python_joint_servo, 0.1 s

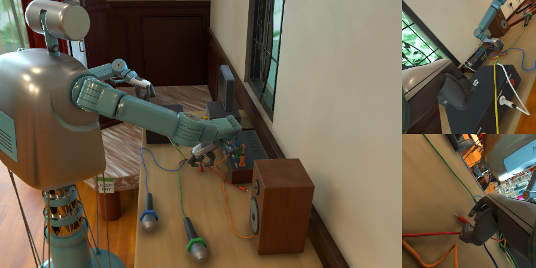R joints 66 53 -77 67 -65 86 44, 447 -338 15, 15 17 -97, -74 67 0, 11, tips 17 28 106, 17 65 108, 6 44 74. L joints 53 33 -42 87 92 -60 -42, 537 83 143, 4 -38 -92, -32 87 -38, 0, tips 21 -44 80, 17 -47 124, 7 -44 75. Torso joints 303. Base. Camera -547 -1258 862, 65 61 -46, 68 -73 1
right.servo_j([1.153, 0.929, -1.341, 1.168, -1.138, 1.502, 0.768])
right.gripper.move(0.011)
right.move_thumb(0.017, 0.028, 0.106)
right.move_index(0.017, 0.065, 0.108)
right.move_middle(0.006, 0.044, 0.074)
left.servo_j([0.924, 0.572, -0.740, 1.527, 1.611, -1.040, -0.724])
left.gripper.move(0.000)
left.move_thumb(0.021, -0.044, 0.080)
left.move_index(0.017, -0.047, 0.124)
left.move_middle(0.007, -0.044, 0.075)
torso.move(0.303)
base.move(0.000, 0.000, 0.000)

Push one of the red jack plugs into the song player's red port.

right.servo_j([1.137, 0.921, -1.345, 1.151, -1.146, 1.489, 0.749])
right.gripper.move(0.006)
right.move_thumb(0.017, 0.032, 0.106)
right.move_index(0.017, 0.061, 0.108)
right.move_middle(0.007, 0.044, 0.074)
left.move_index(0.017, -0.048, 0.125)
